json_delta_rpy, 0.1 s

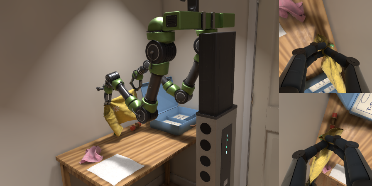R 634 -119 357, 31 0 -95, -86 -43 -28, 0, tips 0 -4 140, 12 7 144, -12 7 144. L 631 177 316, 31 0 -95, 87 -42 28, 0, tips 0 5 140, 12 -6 143, -12 -8 144. Base. Camera -714 1196 782, 68 -69 -24, -72 -69 -5

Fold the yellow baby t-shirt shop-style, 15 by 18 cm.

{}
